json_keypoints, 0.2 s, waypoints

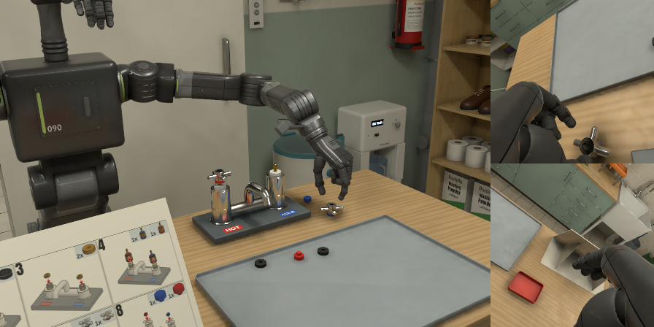R 436 39 1341, 0 0 -100, 100 0 0, 96, tips 15 -12 123, 21 106 124, 4 106 125, -13 107 122, -28 104 102. L 549 515 911, 0 0 -100, -93 -36 0, 22, tips 15 -21 124, 15 -73 125, 6 -43 74, -10 -41 66, -21 -40 59. Camera 1453 -177 1402, -84 43 -34, 46 88 -4
{"right": {"points": [435.3, 39.8, 1460.6, 377.6, 39.2, 1340.4, 493.6, 39.3, 1340.8], "thumb": [14.9, -12.0, 123.1], "index": [21.1, 105.6, 124.2], "middle": [3.9, 106.2, 125.3], "ring": [-12.5, 106.7, 121.6], "little": [-28.2, 104.4, 102.2]}, "left": {"points": [548.9, 515.5, 1030.7, 529.7, 507.7, 910.7, 568.8, 522.6, 910.7], "thumb": [15.4, -21.2, 124.0], "index": [14.7, -72.9, 125.3], "middle": [6.5, -43.1, 73.6], "ring": [-10.1, -40.7, 65.5], "little": [-21.3, -39.6, 58.8]}}

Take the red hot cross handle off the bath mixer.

{"right": {"points": [434.9, 39.6, 1460.6, 377.4, 39.1, 1340.4, 493.4, 39.1, 1340.9]}, "left": {"points": [543.5, 500.8, 1069.1, 523.6, 494.2, 949.1, 563.8, 506.5, 949.1], "thumb": [15.2, -21.3, 124.0], "index": [14.6, -72.4, 125.3], "middle": [6.4, -43.1, 73.4], "ring": [-10.1, -39.9, 65.7], "little": [-21.4, -38.6, 59.6]}}
